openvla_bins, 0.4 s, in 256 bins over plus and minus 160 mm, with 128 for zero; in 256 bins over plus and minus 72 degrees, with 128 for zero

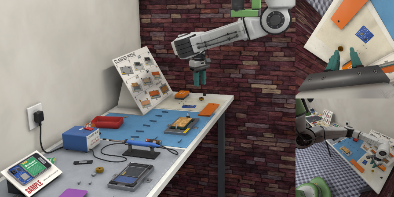R 265 -80 2174, 7 94 33, -84 24 -50, 34. Base. Camera 1448, -4 -96 -27

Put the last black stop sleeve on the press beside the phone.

151 116 202 136 195 153 91 128 128 128
